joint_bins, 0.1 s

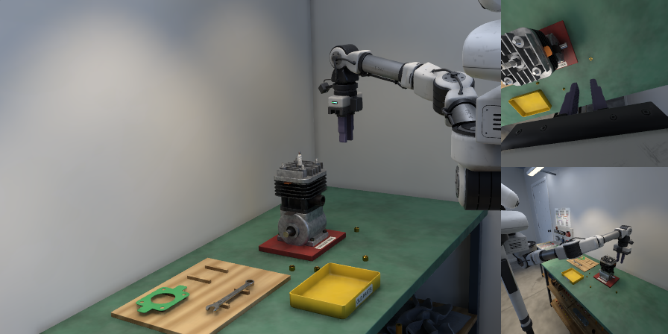R joints 69 109 -91 53 -74 100 -9, 731 -425 288, 0 0 -100, -10 -100 0, 22. Torso joints 661. Base. Camera -60 1241 680, 54 -80 -25, -84 -55 -6

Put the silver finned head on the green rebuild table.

122 129 128 131 129 128 136 144 128 128 128 128
